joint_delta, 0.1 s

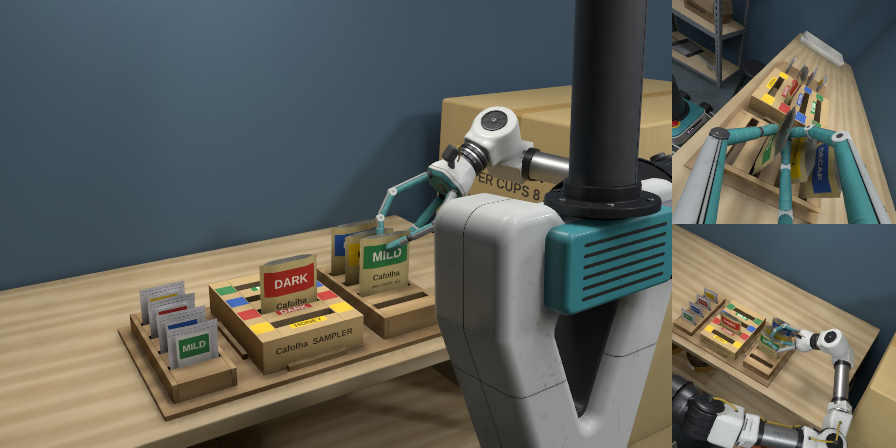R joints 59 66 -52 93 -52 74 -162, 535 -170 132, 2 82 -57, 100 -2 0, 10, tips 0 -16 198, 6 7 197, -6 7 197. Torso joints 274. Camera -317 448 538, 81 -49 -33, -52 -85 0

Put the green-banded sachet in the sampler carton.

R554494516498504541554490t500511496i500493499m500493499
